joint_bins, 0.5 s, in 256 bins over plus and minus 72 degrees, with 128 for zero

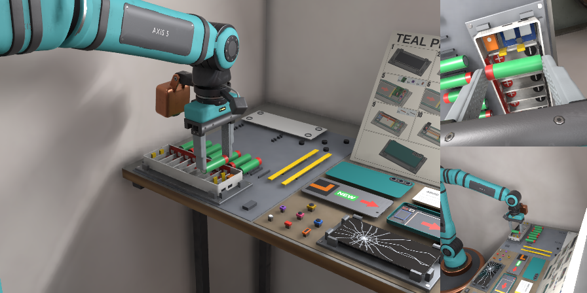R joints 27 -2 111 0 70 -80, 563 -253 870, 0 0 -100, -80 60 0, 64. Camera -405 -367 1337, 90 10 -41, 10 -100 -2

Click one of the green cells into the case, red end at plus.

128 128 129 128 127 128 128
